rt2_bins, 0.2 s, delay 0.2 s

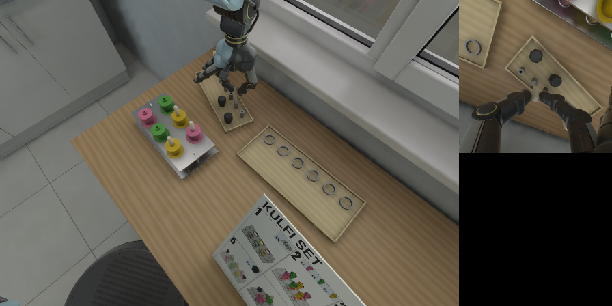R 810 -295 110, 0 0 -100, 17 99 0, 11, tips 0 -18 176, 30 125 157, 0 16 178, -30 124 157. Base. Camera 304 -419 689, 42 13 -90, 26 -97 -2

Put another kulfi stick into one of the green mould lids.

0 128 128 133 128 128 128 255 128 133 126 128 122 133 128 119 124 128 122 133 128 128 128
